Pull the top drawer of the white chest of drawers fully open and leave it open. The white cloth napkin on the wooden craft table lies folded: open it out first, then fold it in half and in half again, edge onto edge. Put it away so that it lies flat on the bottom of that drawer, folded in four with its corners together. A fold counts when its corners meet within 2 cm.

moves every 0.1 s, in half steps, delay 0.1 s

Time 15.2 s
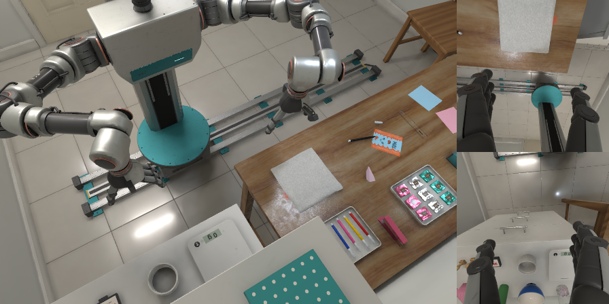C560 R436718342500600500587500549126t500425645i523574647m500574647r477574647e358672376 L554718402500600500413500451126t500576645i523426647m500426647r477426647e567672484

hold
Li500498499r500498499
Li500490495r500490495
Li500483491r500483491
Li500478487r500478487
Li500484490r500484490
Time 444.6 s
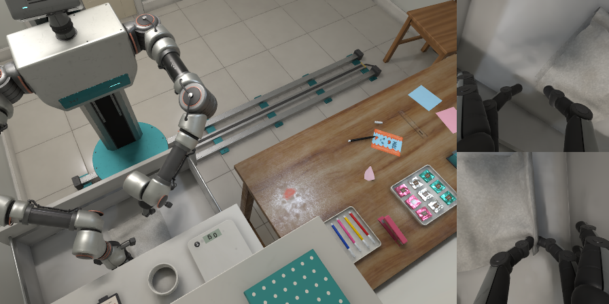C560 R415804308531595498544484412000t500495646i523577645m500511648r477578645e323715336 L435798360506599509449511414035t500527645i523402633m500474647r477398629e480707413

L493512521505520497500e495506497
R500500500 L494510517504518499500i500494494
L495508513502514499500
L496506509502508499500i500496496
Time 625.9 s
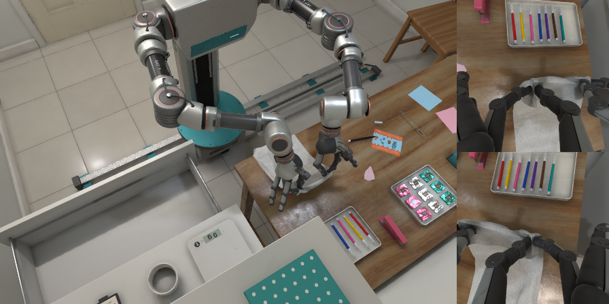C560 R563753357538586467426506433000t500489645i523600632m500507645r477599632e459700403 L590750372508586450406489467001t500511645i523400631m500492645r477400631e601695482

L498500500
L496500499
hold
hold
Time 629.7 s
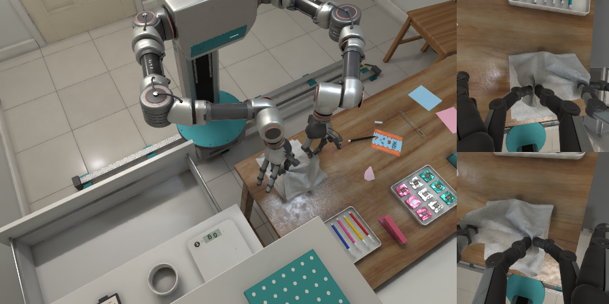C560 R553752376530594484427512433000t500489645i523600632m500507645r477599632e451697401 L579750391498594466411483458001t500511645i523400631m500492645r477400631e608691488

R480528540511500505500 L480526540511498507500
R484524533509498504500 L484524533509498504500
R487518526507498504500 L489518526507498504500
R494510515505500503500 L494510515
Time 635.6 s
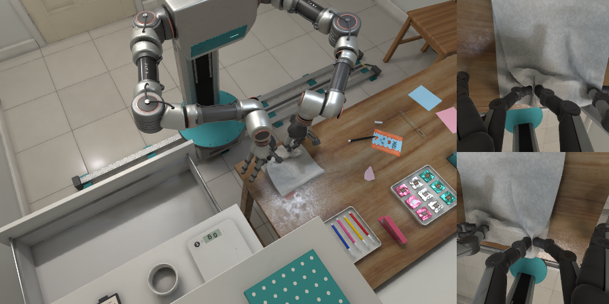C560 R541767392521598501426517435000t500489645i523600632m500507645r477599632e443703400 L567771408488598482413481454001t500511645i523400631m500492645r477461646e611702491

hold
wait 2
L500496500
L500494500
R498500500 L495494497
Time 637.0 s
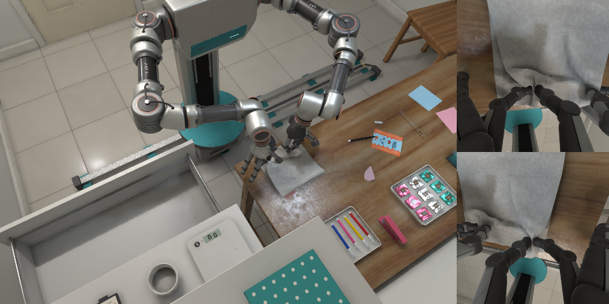C560 R541767392521598501426517435000t500489645i523600632m500507645r477599632e443703400 L566772407488598482413481454001t500511645i523400631m500492645r477461646e611702490

R504500501 L503504503
R504500501 L505504503
R504500501 L507504504
R504500501 L505502503
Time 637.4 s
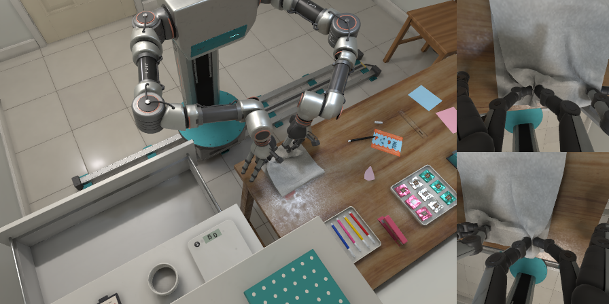C560 R541767393521598501426517435000t500489645i523600632m500507645r477599632e443703400 L567772407488598482413481454001t500511645i523400631m500492645r477463646e611702491

R503500503 L505502503
R503500503 L506502501
R504500501 L506502501
hold
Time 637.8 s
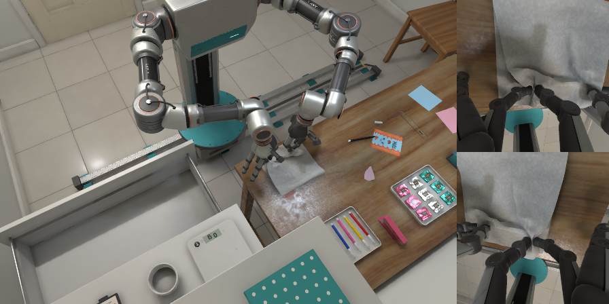C560 R542767393521598501426517435000t500489645i523600632m500507645r477599632e444703400 L568772408488598482413481454001t500511645i523400631m500492645r477463646e612702492

hold
hold
L502494500
L501486502
R500500502 L497486505496500501500
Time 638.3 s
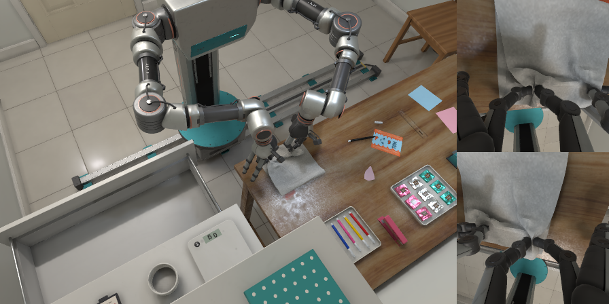C560 R542767393521598501426517435000t500489645i523600632m500507645r477599632e444703400 L568771408488598482413481454001t500511645i523400631m500492645r477461646e612702492

R497500503 L491492510492500500500
R495500503 L491494512492500498500
R495500503 L488494514492502500500
R495500503 L488496514490502500500
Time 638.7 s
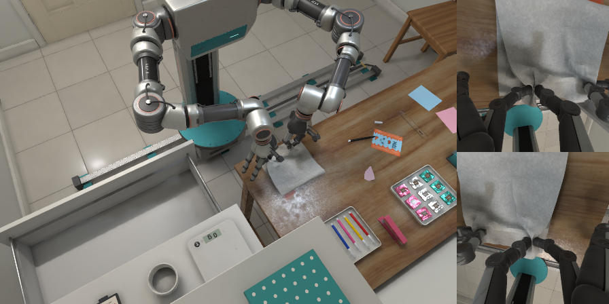C560 R542767394521598501426517435000t500489645i523600632m500507645r477599632e444703400 L567769410489597477413479455001t500511645i523400631m500492645r477461646e614700494

R497500503 L491498512492500498500e508486510
R498500501 L496502507496500499500
L500506502
L500510500
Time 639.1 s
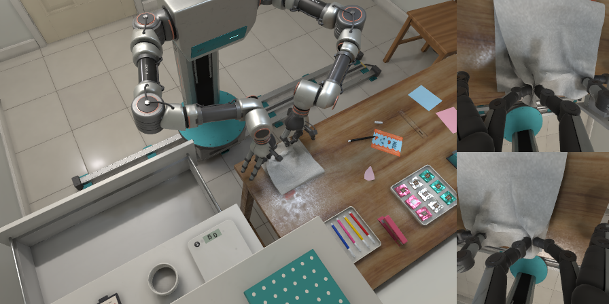C560 R541767394521598501426517435000t500489645i523600632m500507645r477599632e443704399 L565769412489595472413477457001t500511645i523400631m500492645r477461646e616698497

L500512500
L500510500
L500508500
L500506500
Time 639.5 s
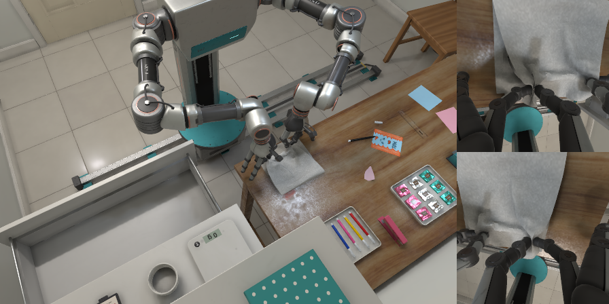C560 R541767394521598501426517435000t500489645i523600632m500507645r477599632e443704399 L565771412489595472413477457001t500511645i523400631m500492645r477461646e616700496

Lr500499502
Lr500498502
Lr500497503
hold
Lr500496502
Lr500495501
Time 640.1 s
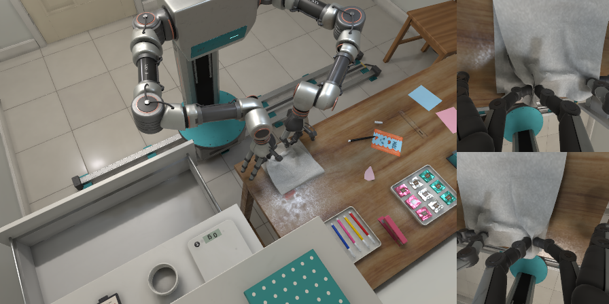C560 R541767394521598501426517435000t500489645i523600632m500507645r477599632e443704400 L565770412489596473413478457001t500511645i523400631m500492645r477461647e616699496

Lr500494500
Lr500493499
R500502498 Lr500493498
Lr500493497
hold
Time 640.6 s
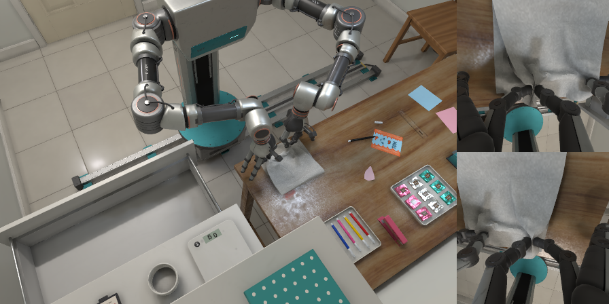C560 R541767394521598501426517435000t500489645i523600632m500507645r477599632e443704399 L565771412489596473413478456001t500511645i523400631m500492645r477461646e616700496

Lr500493500
Lr500495502
Lr500500503
R502500500 L502504500r500505504
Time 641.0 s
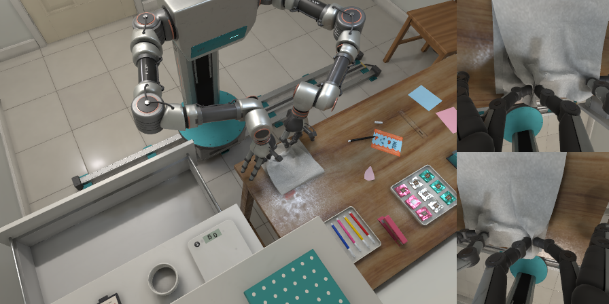C560 R541767394521598501426517435000t500489645i523600632m500507645r477599632e443704399 L565771412489596473413478456001t500511645i523400631m500492645r477459645e616700496

R504500501 L504506501r500508504
R504500501 L506506501r500508504
R504502501 L504508501
R504502501 L504508501r500502501
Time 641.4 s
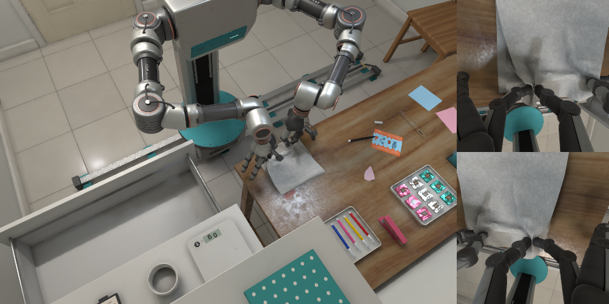C560 R542767395521598501426517435000t500489645i523600632m500507645r477599632e444704400 L566770413490596473413478456001t500511645i523400631m500492645r477464649e616699497

R506502501 L504510501r500498498
L504510501r500492496
R504500501 L504508501r500491496
R504500501 L504504501r500490496
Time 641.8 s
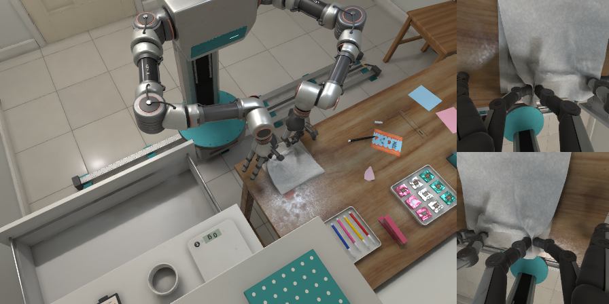C560 R542767395521598501426517435000t500489645i523600632m500507645r477599632e444704400 L567771413489596473413478457001t500511645i523400631m500492645r477466646e617700497

L504502501r500486498
Lr500486500
Lr500493503
Lr500503504
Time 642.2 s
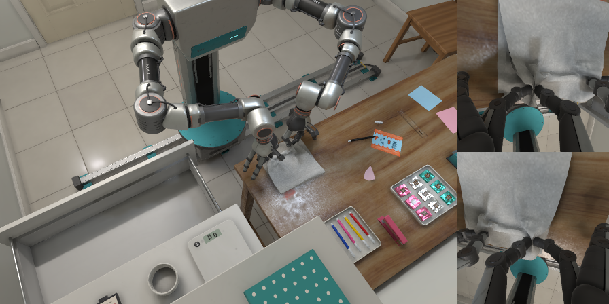C560 R543767395521598501426517435000t500489645i523600632m500507645r477599632e445704400 L567771413489596473413477456001t500511645i523400631m500492645r477456643e617700498

Lr500509504
Lr500509504
Lr500509504
Lr500509503
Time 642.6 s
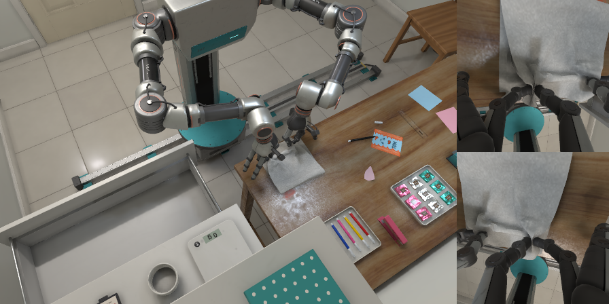C560 R543767395521598501426517435000t500489645i523600632m500507645r477599632e445704400 L568770414490596473413478456001t500511645i523400631m500492645r477461647e618699498

hold
L496510499494500499500r500506499
L496508501489500495500r500500497
L496508501485498494500r500491496
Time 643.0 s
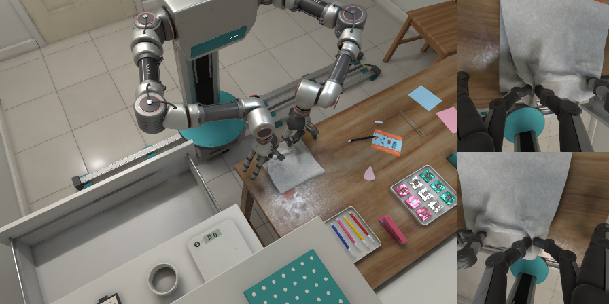C560 R543767395521598501426517435000t500489645i523600632m500507645r477599632e445704400 L567770414491595471412479457001t500511645i523400631m500492645r477467648e617699498

L497504503485498494500r500491496
L498502501489500495500r500488497
Lr500485499
Lr500487501
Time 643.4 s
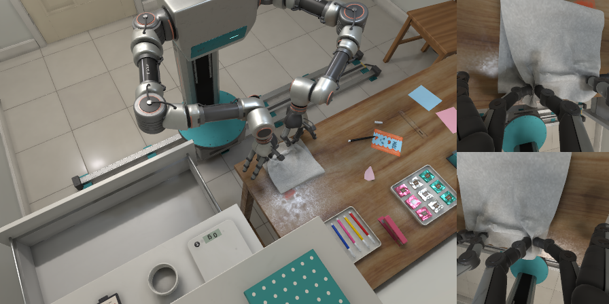C560 R543767395521598501426517435000t500489645i523600632m500507645r477599632e445704400 L567771414496593463411479458001t500511645i523400631m500492645r477460643e618697499

Lr500496503
Lr500505504
Li500502502r500509504
Li500514510r500509504
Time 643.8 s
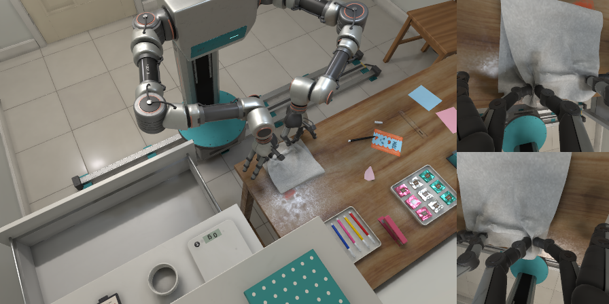C560 R543767395521598501426517435000t500489645i523600632m500507645r477599632e445704400 L567770414496593463411480458001t500511645i523400631m500492645r477458645e618697499

Li500520513r500509504
Li500520512r500509503
Li500515507r500507501
Li500510504r500504499
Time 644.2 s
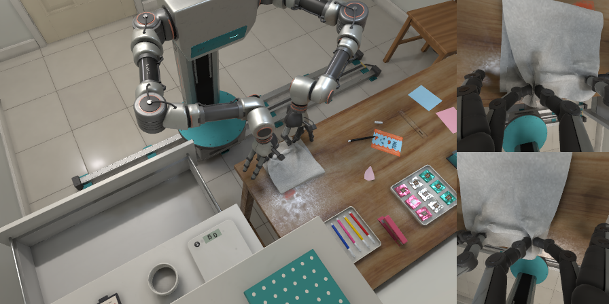C560 R543767395521598501426517435000t500489645i523600632m500507645r477599632e445704400 L567770414496593464411480458001t500511645i523419643m500492645r477464649e618696499

Li500508502r500498497
Li500508502r500491496
Li500507501r500492496
Li500507501r500489497
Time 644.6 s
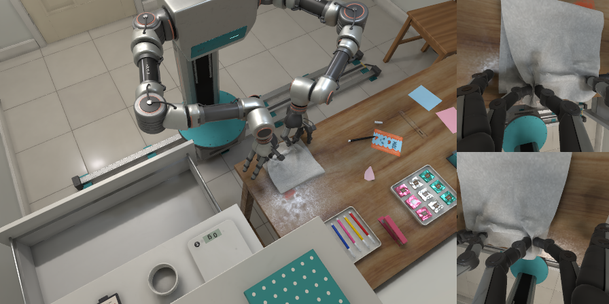C560 R543767395521598501426517435000t500489645i523600632m500507645r477599632e445704400 L567771414496593463411480458001t500511645i523430647m500492645r477464645e618697499

Li500507500r500487499
Li500507500r500489502
Li500507500r500498503
Li500507500r500507504
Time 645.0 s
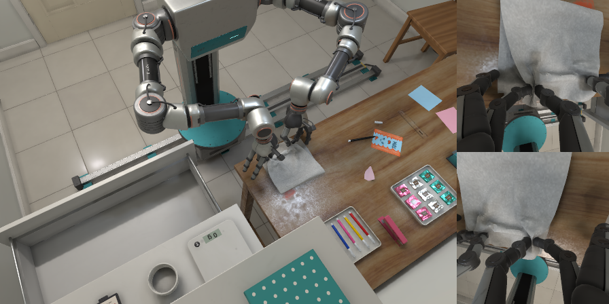C560 R543767395521598501426517435000t500489645i523600632m500507645r477599632e445704400 L567771414496593463411479458001t500511645i523438647m500492645r477457644e618697499

Lr500509504
Lr500509504
Lr500509504
hold
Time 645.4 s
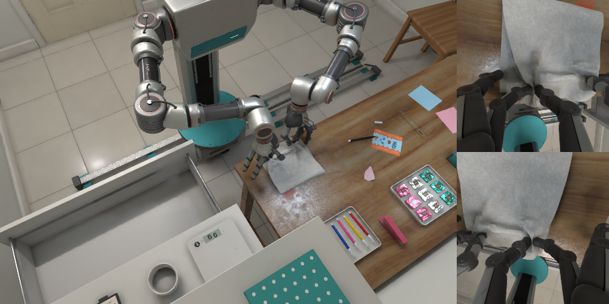C560 R543767395521598501426517435000t500489645i523600632m500507645r477599632e445704400 L567770414496593463411480458001t500511645i523444647m500492645r477462648e618697499

Lr500505501
Lr500501498
Lr500495496
Lr500491496
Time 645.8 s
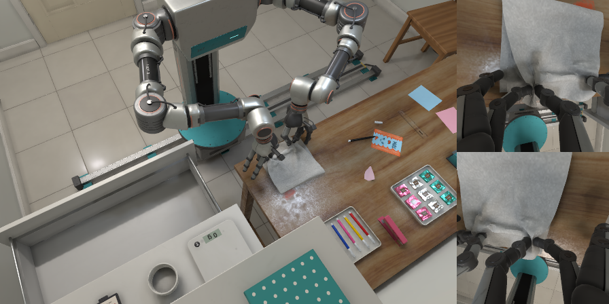C560 R543767395521598501426517435000t500489645i523600632m500507645r477599632e445704400 L567770414496593464411480458001t500511645i523444647m500492645r477465649e618697499

Lr500492496
Lr500489497
Lr500489500
Lr500494503
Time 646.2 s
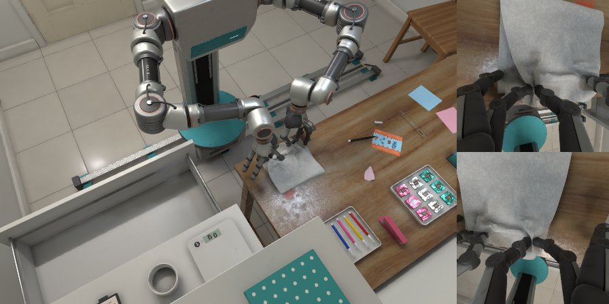C560 R543767395521598501426517435000t500489645i523600632m500507645r477599632e445704400 L567771414496593463411479458001t500511645i523444647m500492645r477458643e618697499

Lr500504504
Lr500509504
Lr500509504
Lr500509504
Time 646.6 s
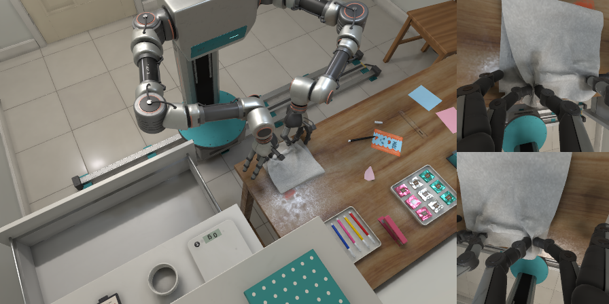C560 R543767395521598501426517435000t500489645i523600632m500507645r477599632e445704400 L567770414496593463411480458001t500511645i523444647m500492645r477460646e618697499

Lr500508503
Lr500506502
Lr500503500
Lr500498497
Li500503500r500493496
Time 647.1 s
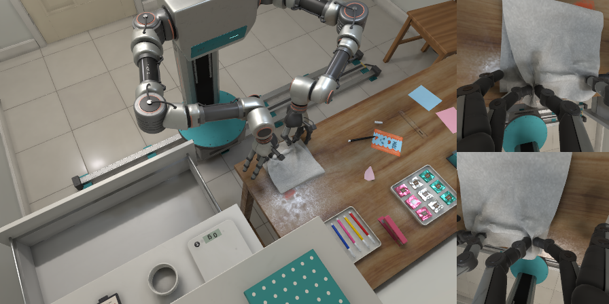C560 R543767395521598501426517435000t500489645i523600632m500507645r477599632e445704400 L567770414496593464411480458001t500511645i523444647m500492645r477465649e618697499

Lr500492496
Lr500490496
Lr500488499
Lr500489502
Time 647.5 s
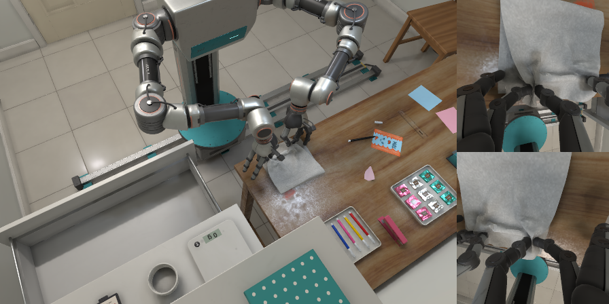C560 R543767395521598501426517435000t500489645i523600632m500507645r477599632e445704400 L567771414496593463411480458001t500511645i523446647m500492645r477461644e618697499

Lr500499503
Lr500508504
Lr500509504
Lr500509504
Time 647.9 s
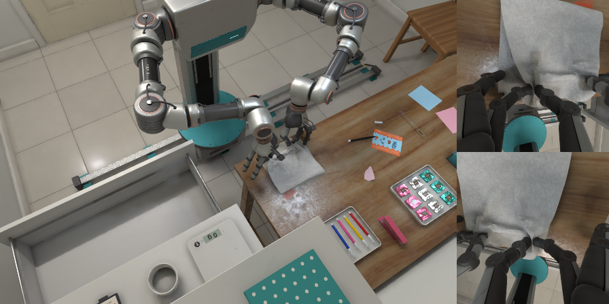C560 R543767395521598501426517435000t500489645i523600632m500507645r477599632e445704400 L567770414496593463411480458001t500511645i523447647m500492645r477458645e618697499

Lr500509504
hold
Lr500504501
Lr500501498
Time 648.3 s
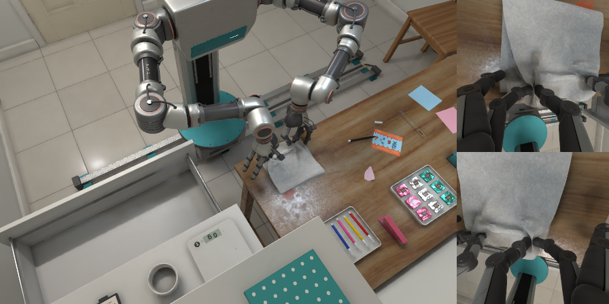C560 R543767395521598501426517435000t500489645i523600632m500507645r477599632e445704400 L567770414496593464411480458001t500511645i523447647m500492645r477464649e618697499

L499510498499500504500r500495496
L499510496506500508500r500492496
L501508494512500511500r500491496
L504506493516500512500r500489497
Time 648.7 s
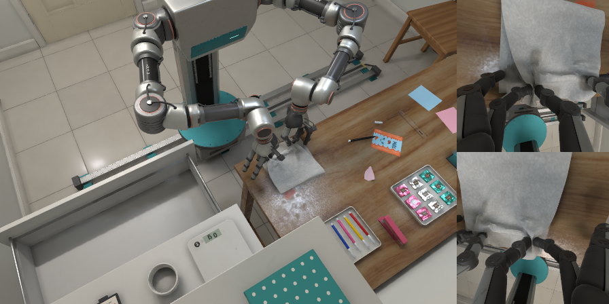C560 R543767395521598501426517435000t500489645i523600632m500507645r477599632e445704400 L567771414494594466412479458001t500511645i523447647m500492645r477463645e618698499

L504506493517500513500r500489500
L504506493517500513500r500495503
L504504493516500510500r500506504
L503504495509500506500r500509504
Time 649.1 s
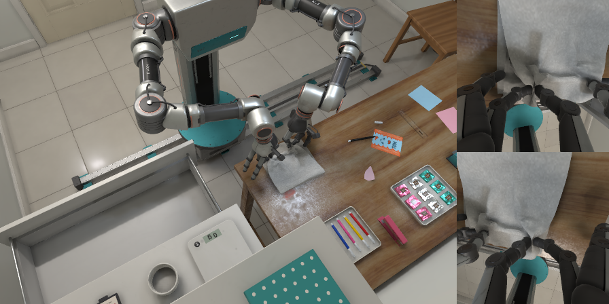C560 R543767395521598501426517435000t500489645i523600632m500507645r477599632e445704400 L568771413486597478414477455001t500511645i523447647m500492645r477456644e616701496

Lr500509504
Lr500509504
hold
Lr500503501
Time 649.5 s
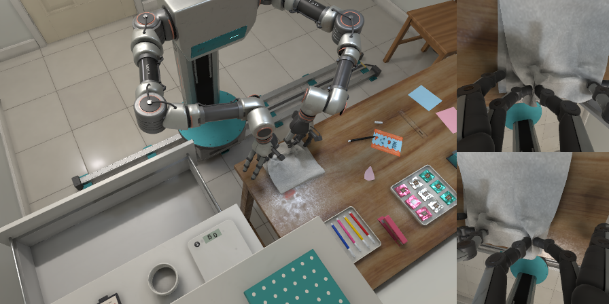C560 R543767395521598501426517435000t500489645i523600632m500507645r477599632e445704400 L568771412484597483414477454001t500511645i523447647m500492645r477463648e615702495

Lr500498498
Lr500492496
Lr500482500
Li500501500r500484501
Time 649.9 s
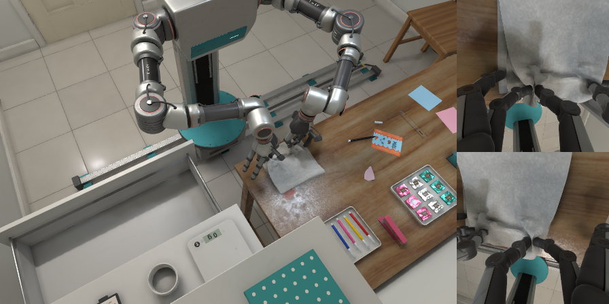C560 R543767395521598501426517435000t500489645i523600632m500507645r477599632e445704400 L568771412484597483414477454001t500511645i523447647m500492645r477464647e615702495

Li500502500r500492502
L502508500i500501500r500492502
hold
hold
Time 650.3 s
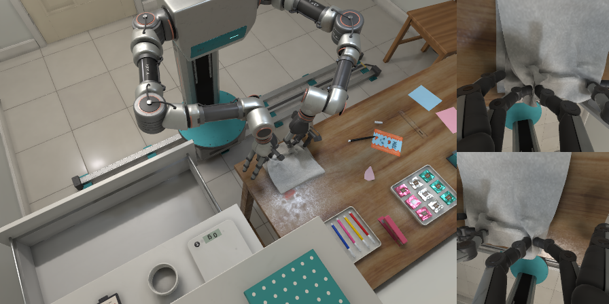C560 R543767395521598501426517435000t500489645i523600632m500507645r477599632e445704400 L568771412483597482414477454001t500511645i523448647m500492645r477460648e615702495

Lr500490501
Lr500488501
Lr500486500
Lr500484500
Lr500482499
Lr500481499
L502510500r500481499
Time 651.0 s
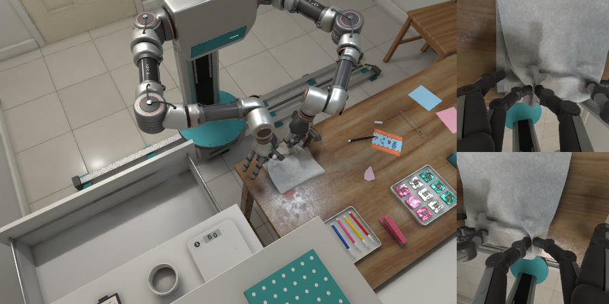C560 R543767395521598501426517435000t500489645i523600632m500507645r477599632e445704400 L568771412483597483414477454001t500511645i523448647m500492645r477458648e615702495

L502510499500500502500r500482499
L504510499505500503500r500484499
L507510498507500504500r500487500
L505510497507500506500r500491501
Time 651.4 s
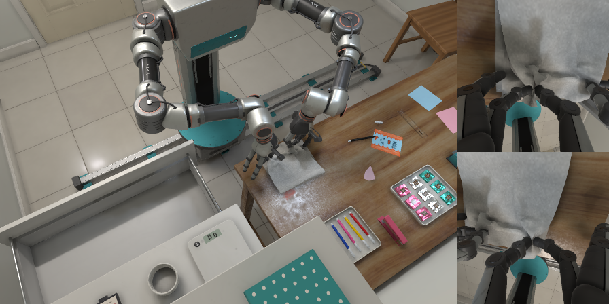C560 R543767395521598501426517435000t500489645i523600632m500507645r477599632e445704400 L568771412482597486415477453001t500511645i523448647m500492645r477453648e614703494

L503508497507502506500r500496502
L503508497509502506500r500500503
L503508497507500506500r500501503
Lr500503502
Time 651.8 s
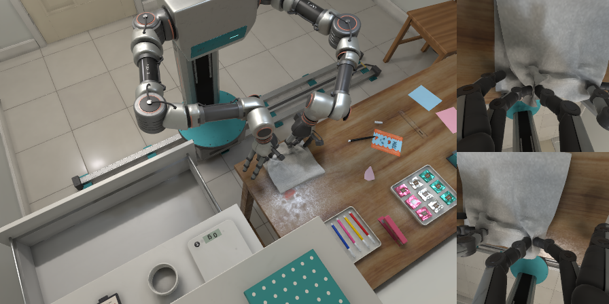C560 R543767395521598501426517435000t500489645i523600632m500507645r477599632e445704400 L568771411478597493416478451001t500511645i523448647m500492645r477453650e612704492

Lr500503501
L500510500r500504499
Lr500503498
R502500499 L500504500r500499497
R506500499502500500500 L500494500r500498498
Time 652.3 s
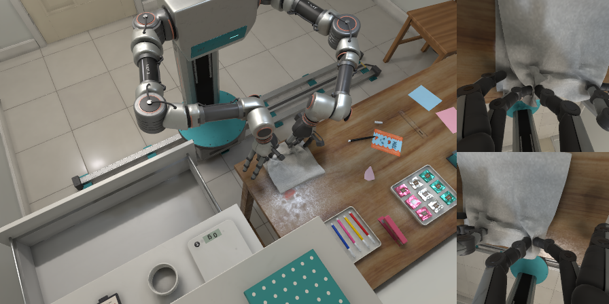C560 R543767395521598501426517435000t500489645i523600632m500507645r477599632e445704400 L568771411478597493416478451001t500511645i523448646m500492645r477456650e612704492

R508500502 L502486499496500499500r500497498
R508498502502500500500 L506484499495500497500r500498499
R506498499504500501500 L508488500493500494500r500498499
R506498499503500503500 L508492500493500494500
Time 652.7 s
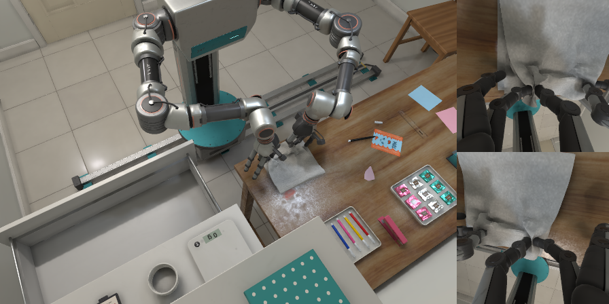C560 R544767395521598502426517435000t500489645i523600632m500507645r477599632e446704400 L569769411480597491415478452001t500511645i523448647m500492645r477454648e613703493

R506500499503500503500 L509494498495500495500
R506498499 L508496500495500495500
R504498501502500500500 L504496501497500495500
L502498500
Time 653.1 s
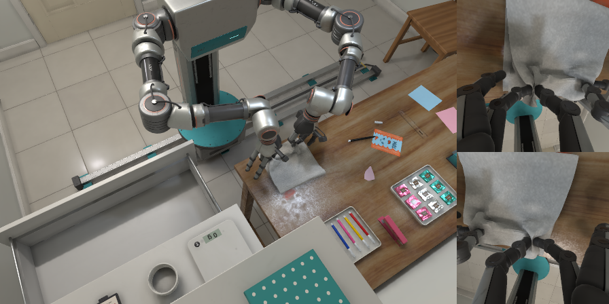C560 R545767395520598504426518435000t500489645i523600632m500507645r477599632e449704400 L571767411484598487414479453001t500511645i523448647m500492645r477453647e614701494

hold
hold
hold
Li500494501r500487500
Li500487499r500486499
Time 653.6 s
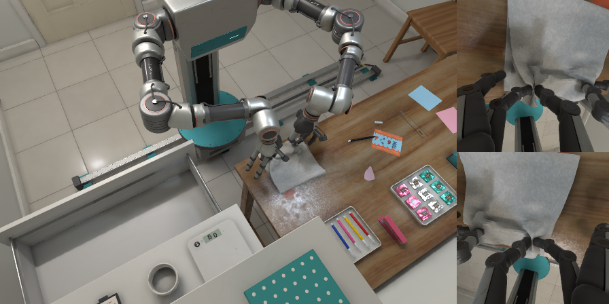C560 R546766395519598505426518435000t500489645i523600632m500507645r477599632e449704400 L571767411485598487414480453001t500511645i523447647m500492645r477452647e614700494

Li500479495r500478496
Li500478493r500478494
Li500482494r500481494
Li500488496r500485495
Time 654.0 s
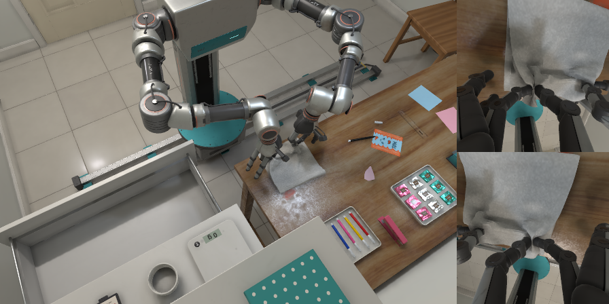C560 R546766395519598505426518435000t500489645i523600632m500507645r477599632e449704400 L571767411485598487414480453001t500511645i523426643m500492645r477428644e614700494

Li500491497r500489496
Li500492497r500492497
Li500493497r500493497
Li500493497r500493497
